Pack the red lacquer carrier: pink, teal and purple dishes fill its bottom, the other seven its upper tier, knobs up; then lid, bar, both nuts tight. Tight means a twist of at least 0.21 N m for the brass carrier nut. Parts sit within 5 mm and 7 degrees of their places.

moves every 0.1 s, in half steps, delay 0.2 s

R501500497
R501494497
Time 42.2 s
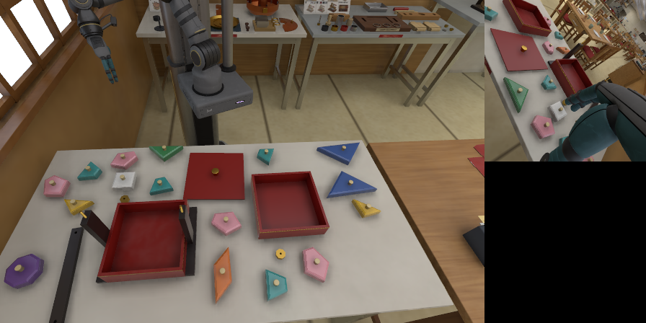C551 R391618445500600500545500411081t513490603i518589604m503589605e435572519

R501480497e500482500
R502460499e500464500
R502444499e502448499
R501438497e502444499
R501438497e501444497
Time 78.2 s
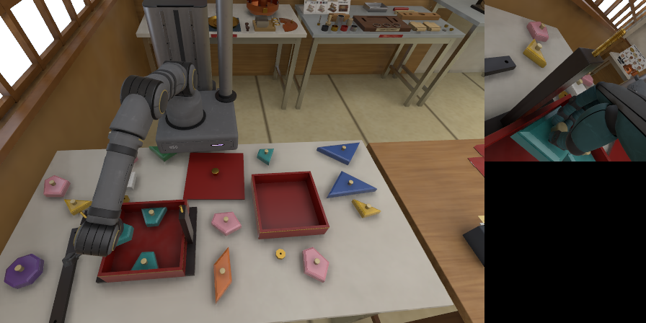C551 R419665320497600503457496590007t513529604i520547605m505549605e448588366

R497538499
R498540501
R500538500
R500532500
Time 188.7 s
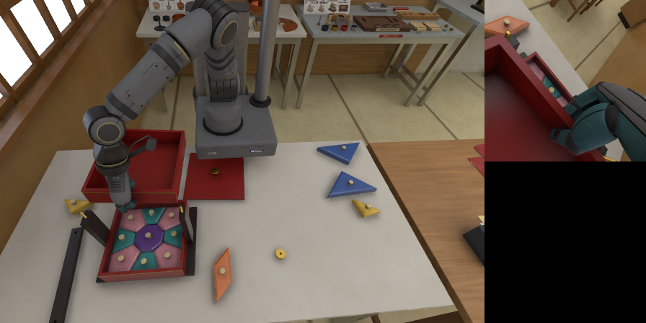C551 R436636330488593534506535406004t513531603i518547604m504548605e488553390

R502496499503496494500
R501496497503496494500
R501496497503496494500t502527486i493486493
R502498499503498496500
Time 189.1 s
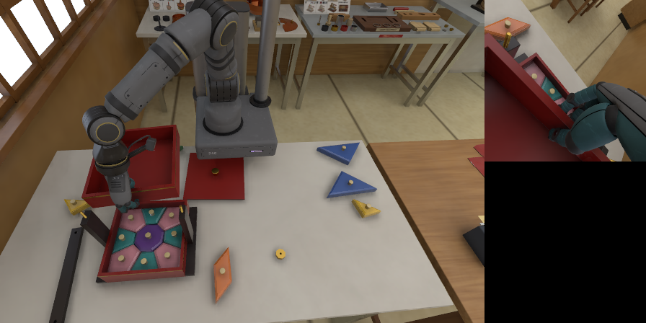C551 R436635329489593534508535407004t514531604i524545604m504548605e487553389

Rt502526487
hold
Rt502527486i496484492
hold
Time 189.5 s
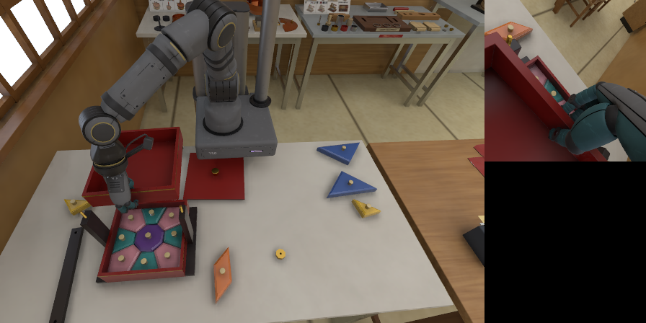C551 R436636329491594534510534407004t515531604i521547604m504548605e486554389

hold
Rt504529484i501483492m501489495
R499498498502502504500t504530484i502482492
R499498498501502506500m500490495
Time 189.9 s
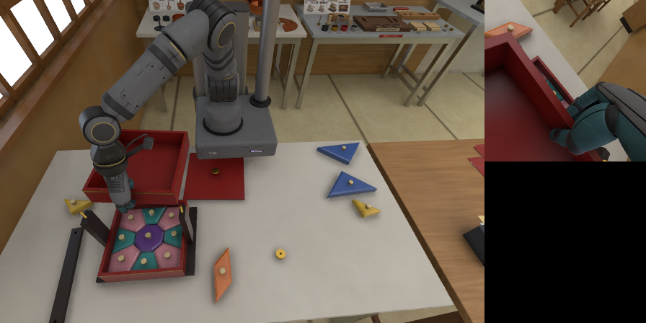C551 R436636329491594534510534407004t514531603i515548604m504547604e486554389

R497496499501502506500t502530483i502481491
Rt500528485
Rt499527486i501481491m500492496
R500498500t498525487m501494497
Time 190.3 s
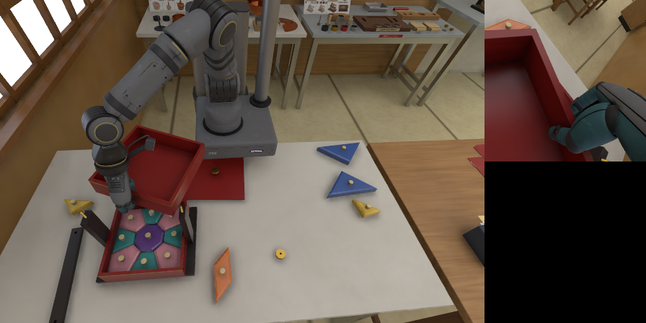C551 R436636329488594533508534406003t516532603i516549605m504546604e487553390

Rt497524488i499483492
Rt497523489i499484493m501494497
Rm500494497
Rt497522489
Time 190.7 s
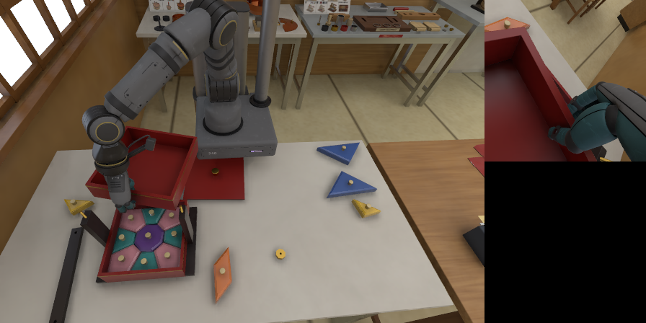C551 R436635329488594533507534406003t516532604i517548605m504546604e487553390

Rt497523489
Rt498524488i503482492m501493497
R500496500504498500500t497525487i503481491
R500496500504494500500
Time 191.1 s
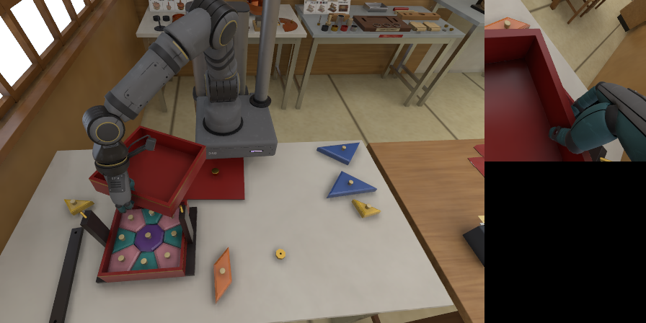C551 R436636329488594533507534406003t515532603i513549604m503546604e487553390

R500496500503490501500
R500496500502486499500t497525487i499483492
R502496499502484499500
R502496499502482499500
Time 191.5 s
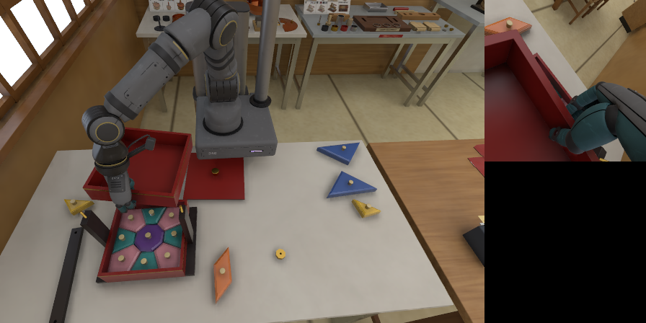C551 R436635329487593533510534407004t514531604i518548604m504547605e487553390

R503496501503482501500t499525488i495487494m500491496
R503496501503482501500
R503496501504482500500
R501496502504482500500t502526487m500490495
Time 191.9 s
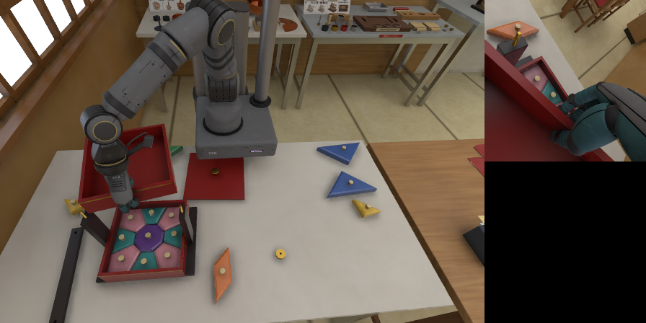C551 R436635329483594531520534408004t511531603i521546604m504549605e486553391

R500496500503484501500i497485493
R500496500503486501500
R502496499503490501500t503527486m501490495
hold
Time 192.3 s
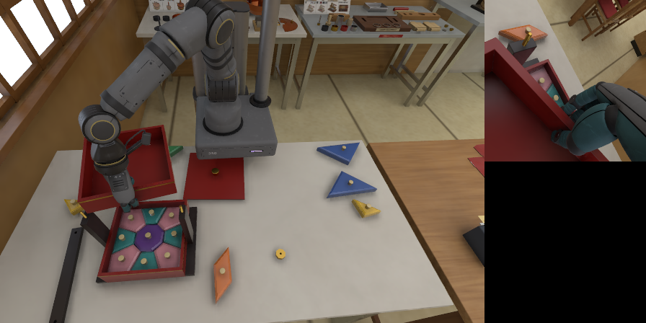C551 R436635329480594529529534411004t511531603i521546604m503548605e485553390

R500496500503496501500
hold
Rt504527486i494485492
hold
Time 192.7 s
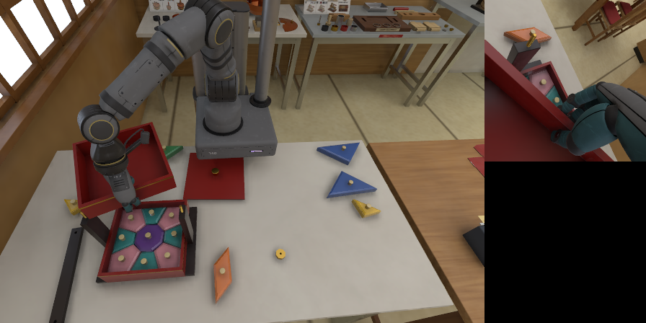C551 R436635329480594529532534412004t512531603i523546604m504549605e485553390

hold
R500498500504502503500t505529484i498483491m500489495
Rt505531483i500481491
R500498500503504501500i499480490
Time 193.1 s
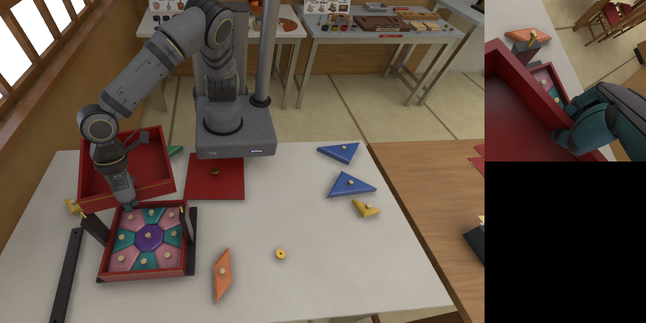C551 R436635329480594528533534412004t512531603i517547604m504548605e485553390

R499498498502506499500
R499498498502508499500t505530483i499481490
R499498498502510499500
R500498500504510498500t504529484i499482491
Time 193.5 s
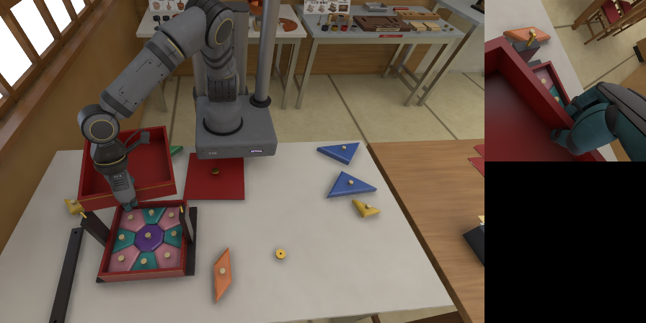C551 R436635329480594529531534411004t512531603i517547604m504548605e485553391

R500498500504512498500
R500500500504514498500
R499500498503514501500
R500500500503516501500
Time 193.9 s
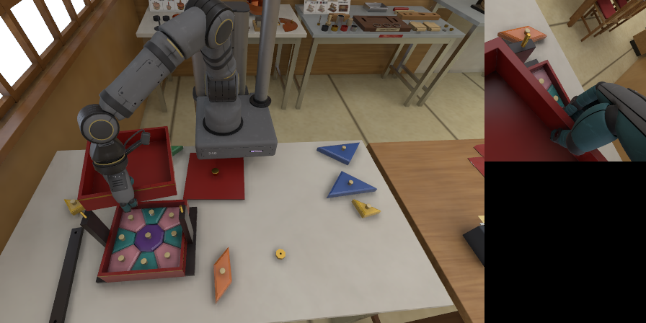C551 R436635329483594530525534409004t512531603i517547604m504548605e485553390

R500498500503516501500
R500498500502516499500
R499498498502516499500
R499500498504516500500
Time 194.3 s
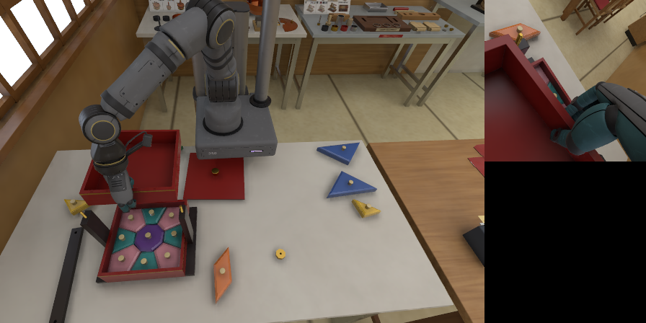C551 R436635329486594531517533407004t512531603i516547604m504548605e486553390

R499500498504516500500
R500500500503514501500
R500498500503514501500
R500498500503512501500
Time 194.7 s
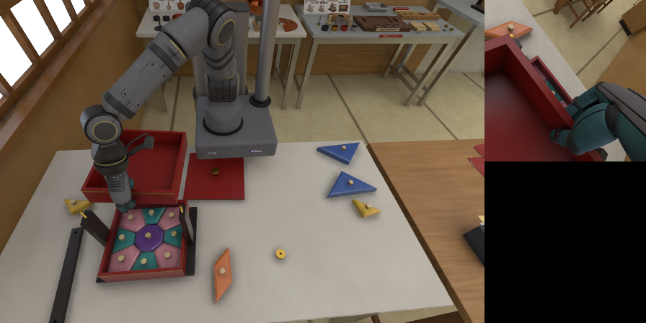C551 R436635329490594533509534406004t512531603i516547604m504548605e486553390

R499498498503512501500
R499498498504510500500
R500498500504508498500
R500498500
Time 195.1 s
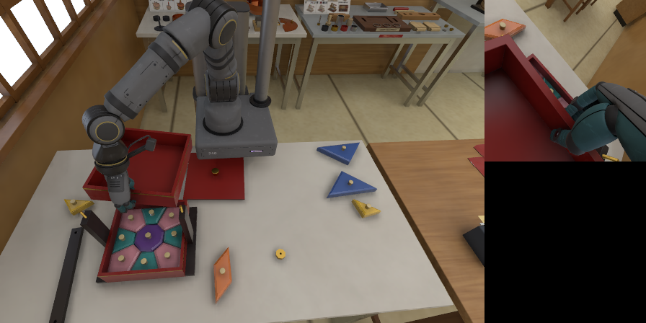C551 R436635329491594533502533406004t513531603i516547604m504548605e487553390

R500498500502504499500
hold
hold
hold
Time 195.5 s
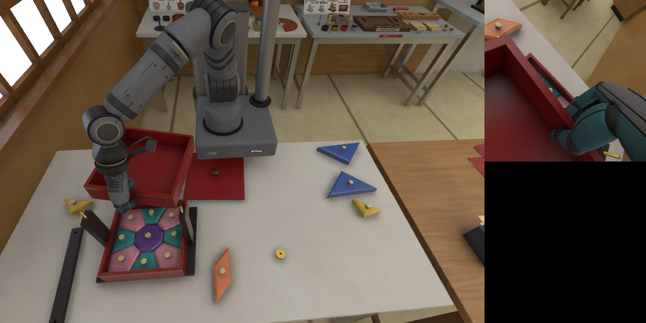C551 R436636329493594534499534406004t513531603i516547604m504548605e487553390

R499506507
R501516513e504500500
R501526515e504502495
R501530511e503506489
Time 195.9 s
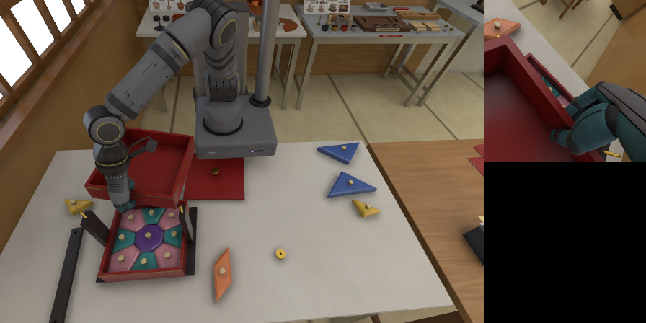C551 R436637330493594533499533406004t513531603i516547604m504548605e487553390

R502532499e500510484
R501532490e499514478
R502526478e499516473
R502520471504498500500e502518470
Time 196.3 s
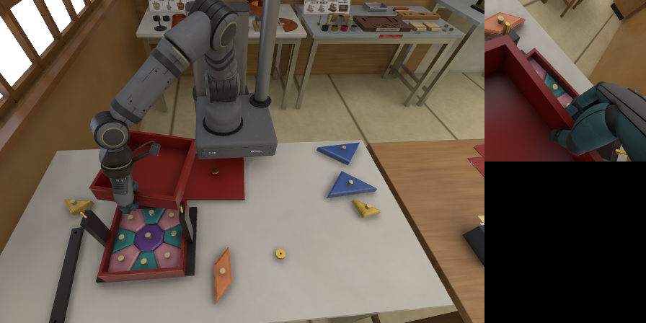C551 R436642331493594533498533406004t513531603i516547604m504548605e487554388

R502514467503496501500e502520470
R503512464502494499500e500520470
R505510463502494499500e498520471
R505510463502494499500e498520471
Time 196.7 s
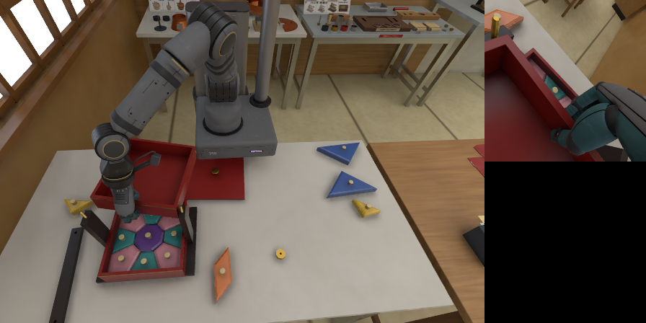C551 R437646326492594534500534406004t512531603i516547604m504548605e487557384

R503512464504494500500e498522471
R504514466504494500500e499522473
R504514466503494501500e497522474
R503514469e498522476
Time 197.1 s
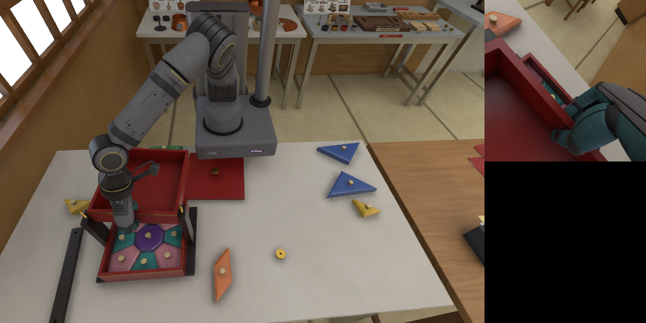C551 R437647321492594533503534406004t512531603i516547604m504548605e486559380

R503514473e500520479
R502510478502498499500e500516484
R501506486e500512488
Re502506495
